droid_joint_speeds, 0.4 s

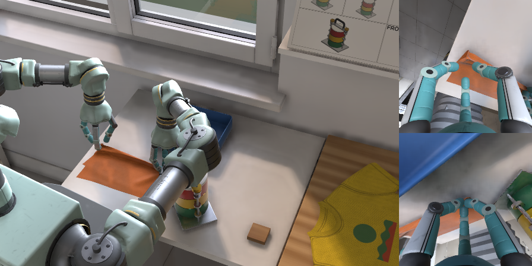R joints 88 4 -104 60 -107 106 -15, 530 -16 22, -26 -3 -96, -79 -57 23, 1, tips 0 -11 146, 5 2 147, -9 2 147. L joints 90 37 -98 91 -116 105 -5, 504 206 52, -15 -1 -99, 89 -43 -13, 30, tips 0 23 146, 20 -12 146, -20 -12 147. Torso joints 265. Base. Camera -309 -677 1205, 60 38 -70, 50 -86 -4

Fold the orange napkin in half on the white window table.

[0.00, 0.00, 0.00, -0.01, 0.00, 0.00, -0.01, 0.84, 0.000, 0.000, 0.000, 0.000, 0.000, 0.000, 0.000, 0.000, 0.000, -0.03, 0.07, 0.05, 0.50, -0.26, -0.13, 0.50, 0.79, 0.000, 0.000, 0.000, 0.000, 0.000, 0.000, 0.000, 0.000, 0.000, 0.000, 0.000, 0.000, 0.000]
